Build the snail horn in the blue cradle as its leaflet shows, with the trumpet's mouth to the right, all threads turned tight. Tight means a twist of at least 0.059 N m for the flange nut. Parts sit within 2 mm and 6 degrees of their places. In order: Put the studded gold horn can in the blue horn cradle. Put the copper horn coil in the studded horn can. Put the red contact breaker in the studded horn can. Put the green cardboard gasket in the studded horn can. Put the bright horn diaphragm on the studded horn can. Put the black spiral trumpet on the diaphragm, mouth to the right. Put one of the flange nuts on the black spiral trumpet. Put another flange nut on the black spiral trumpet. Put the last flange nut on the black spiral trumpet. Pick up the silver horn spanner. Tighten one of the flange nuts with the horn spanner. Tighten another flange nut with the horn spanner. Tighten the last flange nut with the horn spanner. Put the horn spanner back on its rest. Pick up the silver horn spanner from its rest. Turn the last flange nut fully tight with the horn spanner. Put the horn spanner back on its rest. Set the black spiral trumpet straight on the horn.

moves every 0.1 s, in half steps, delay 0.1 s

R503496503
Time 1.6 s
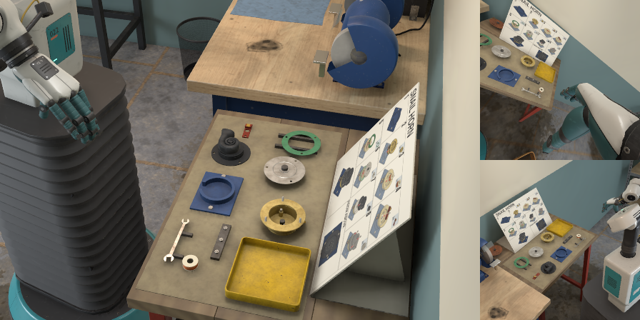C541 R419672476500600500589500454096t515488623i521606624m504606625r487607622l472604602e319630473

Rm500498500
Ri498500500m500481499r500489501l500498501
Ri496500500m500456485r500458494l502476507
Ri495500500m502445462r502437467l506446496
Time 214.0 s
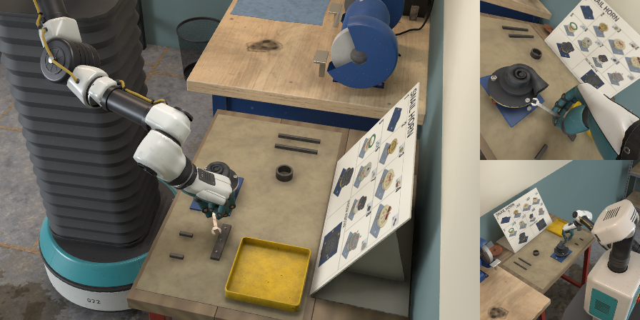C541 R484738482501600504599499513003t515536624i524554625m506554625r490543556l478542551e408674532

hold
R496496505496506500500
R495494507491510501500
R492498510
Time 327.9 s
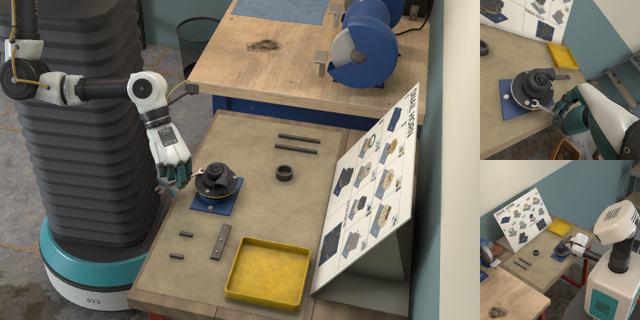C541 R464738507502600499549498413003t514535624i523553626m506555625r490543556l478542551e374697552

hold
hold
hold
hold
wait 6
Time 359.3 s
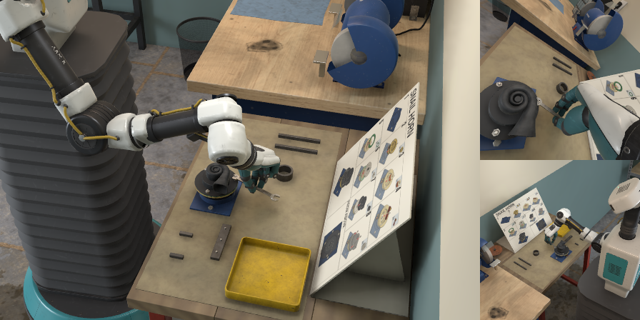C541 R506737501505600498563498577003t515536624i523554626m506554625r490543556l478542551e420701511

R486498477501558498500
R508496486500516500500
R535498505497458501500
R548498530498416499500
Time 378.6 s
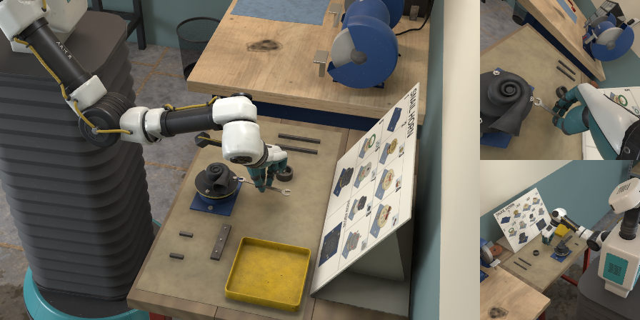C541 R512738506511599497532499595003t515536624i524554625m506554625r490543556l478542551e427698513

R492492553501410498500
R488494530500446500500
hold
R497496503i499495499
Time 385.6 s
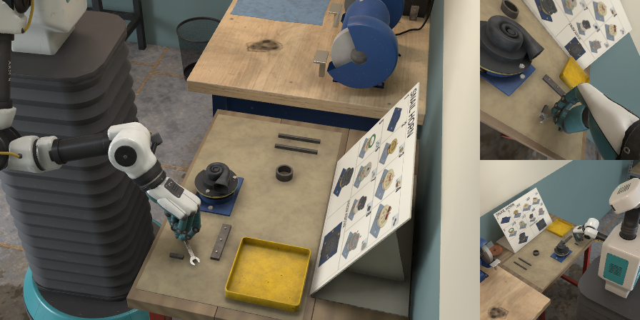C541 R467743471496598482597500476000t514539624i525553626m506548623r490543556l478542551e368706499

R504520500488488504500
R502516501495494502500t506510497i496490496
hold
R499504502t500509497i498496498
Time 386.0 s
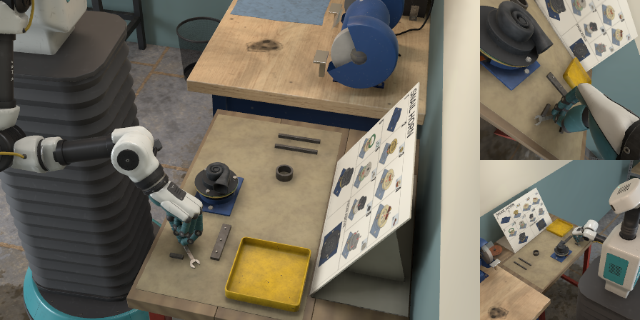C541 R468746470495597476598501482000t516541624i523549625m506549623r490543556l478542551e370708503

Rt500505498i499497499m500499500
Rr500499502l501499502
Rm500499500
Rt501503499i500498499m500501500l501499502
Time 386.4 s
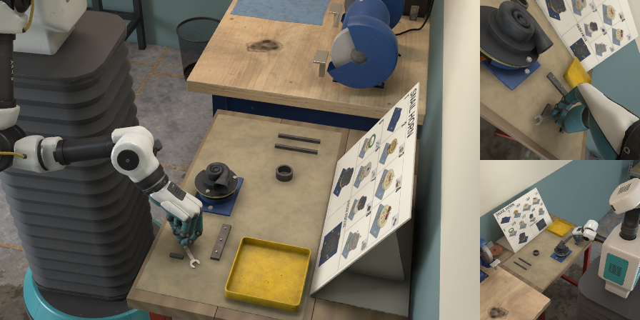C541 R468746470495597476598501482000t515541623i523550625m506549624r490542558l478541552e370708503

Rt501497501i501506501m500507501r500500502l501498503
Rt500490501i501512501m500513501r500498507l501498506
Rt500487501i500514500m500514501l500499505
Rt500486501m501513501
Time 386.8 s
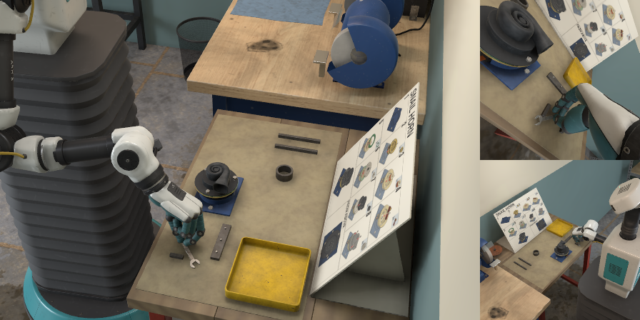C541 R468746470495597476598501482004t514538623i524558626m506557624r490541563l479539557e370708503

Rt501489501m501508501r500500502l500500502
Rt500497500i500502500
Rt500501500i500502500m500499500r500500501
Ri500502500
hold
Rm500499500
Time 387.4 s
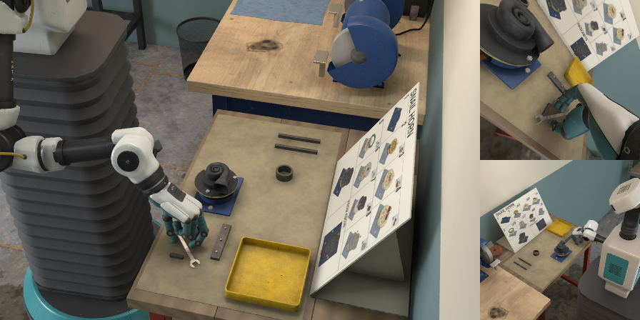C541 R468747470495597476598501482023t515528624i524565625m507566625r490540566l479539560e370708503

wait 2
R502490501500498500500
R501482498502494501500
R502480494510480502500
R501488492516464502500
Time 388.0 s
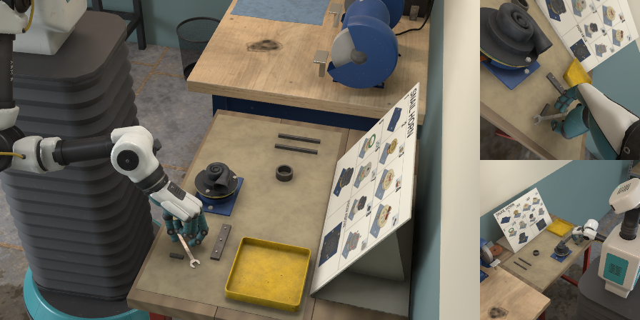C541 R468745470495597478599502487023t515528624i524566625m507566625r490540566l479539560e369706499

R502494490523454503500
R502496490525452502500
R504494491525454502500
R504492491523452501500
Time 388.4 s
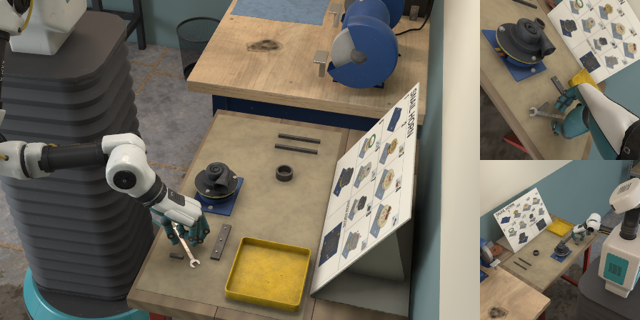C541 R468745468498600492598503517023t515528624i524566625m507566625r490540566l479539560e368694482

R504492489523452503500
R506492490523456503500
R505492493517470500500
hold
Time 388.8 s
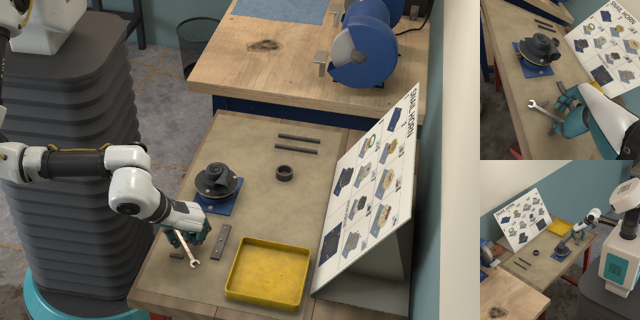C541 R469744467497600504591501542023t515528624i524566625m507566625r490540566l479539560e373688476

R499496502
hold
hold
hold
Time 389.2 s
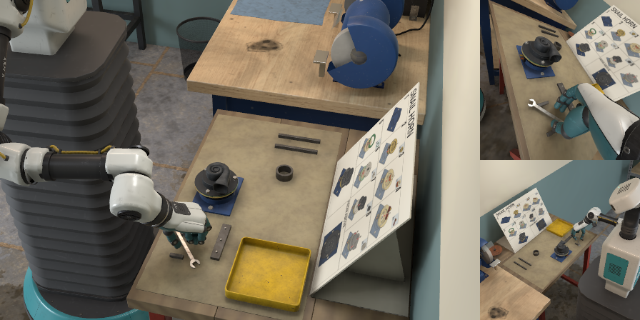C541 R469744467498600506589500545023t515528624i524566625m507566625r490540566l479539560e375688475

R499506504
R498516506499500502500
R498522506
R500518504
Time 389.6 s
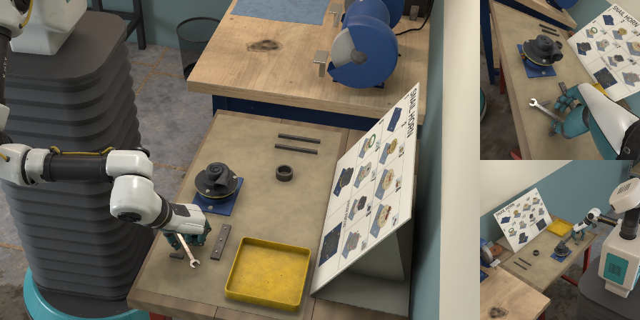C541 R469746467497600506589500545023t515528624i524566625m507566625r490540566l479539560e375688476

R501510503
hold
hold
Rt500505500i500496500m500496501
hold
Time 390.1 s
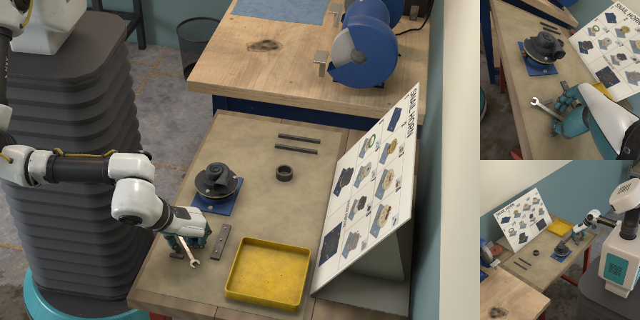C541 R469748467497600506589500545022t515528624i524566625m507565625r490540566l479539560e376690478

Rt500505500i500496500m500496500
Rt500504500i500496500m500494500
Rt500504500i500496500
Rt500505500i500496500m499494500
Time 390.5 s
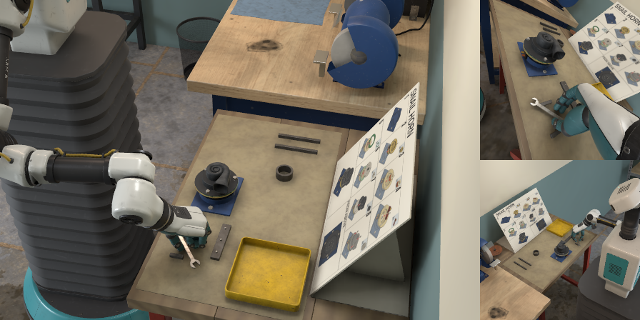C541 R470747467498600506589500545012t515534624i524560625m507562626r490540566l479539560e376690478

Rt500505500i500496500m499493499
Rt500505500i500495500m499493499
Rt500499500i499500500m500494500
Rt500503498i499498499m500499499
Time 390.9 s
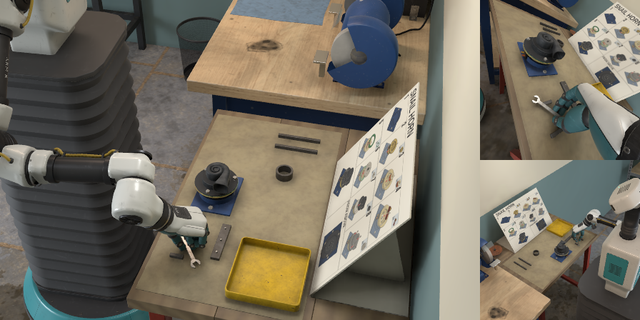C541 R469747467498600506589500545005t515537625i524557626m506557626r490540566l479539560e376690478

R496502500t501509497i499497498m500497498r500500499l500500499
Rt501513496i499495498m500496497r500500497l501500497
Rt501513496i499494498m500495498
Rt501511496r500500497l501501497
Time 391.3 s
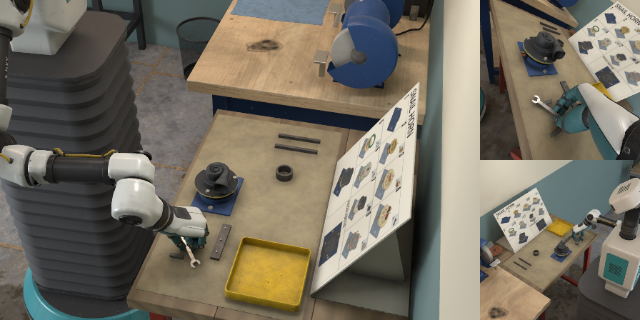C541 R469748467497600506589500545003t515539624i523557625m507557625r490540564l479539558e375690478

Rm499494498r500500497l501500497
R497492501l500500498
R497484501r500500497l500500498
R499476502
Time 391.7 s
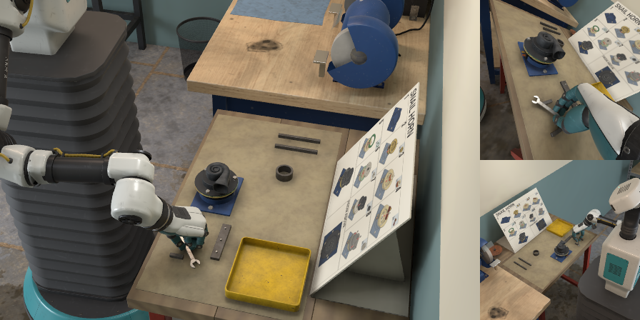C541 R469747467497600506589500545002t515539624i523557625m506556625r490540561l479539555e375690478

R499476502t500507498m500497498r500501497l500501498
R501480503l500501498
hold
Rt500498502i501498501m500498502r500499508l500499507
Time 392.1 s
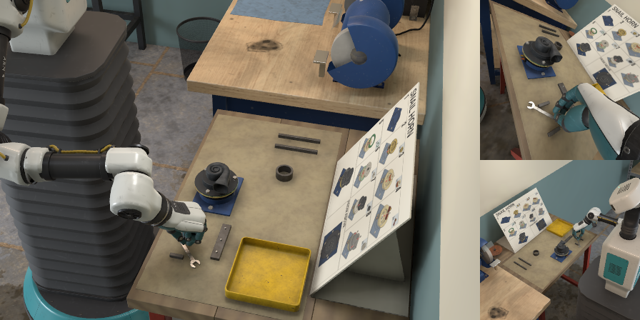C541 R469743467497600506589500545000t515545622i523554624m506553624r490541558l479540552e374688476

Rm500498502
R499498502t500499501i500496500m500497501
Rt500486501i501512501m500513500
Rt500486500i501512500m500514500
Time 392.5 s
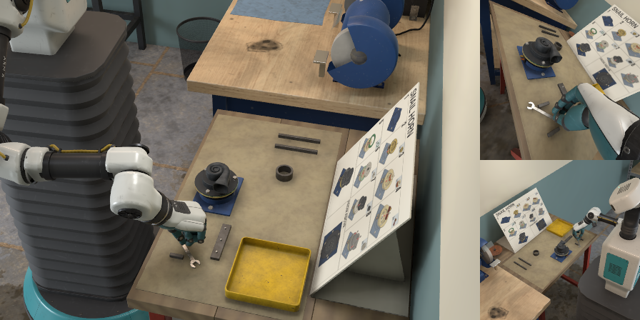C541 R469743467497600506589500545000t515542624i524552626m506552626r490540566l478539559e374688475

Ri500511500
Rm500504500
hold
hold
R499496502
